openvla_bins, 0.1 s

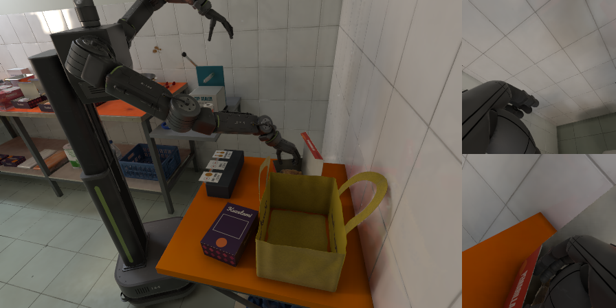R 227 30 992, 12 84 53, 99 -7 -12, 36, tips 12 15 105, 18 64 105, 3 63 106, -10 64 102, -23 66 92. L -47 -518 1095, 8 84 53, -98 16 -12, 81, tips 13 10 103, 18 -89 104, 3 -90 105, -11 -90 102, -24 -88 86. Base. Camera 622, -8 -84 -53

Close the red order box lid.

128 125 133 128 128 128 114 128 128 128 128 128 128 128 128 128 128 128 128 128 128 128 128 128 128 128 128 128 255 128 128 128 128 128 128 128 128 128 128 128 128 128 128 128 128 128 128
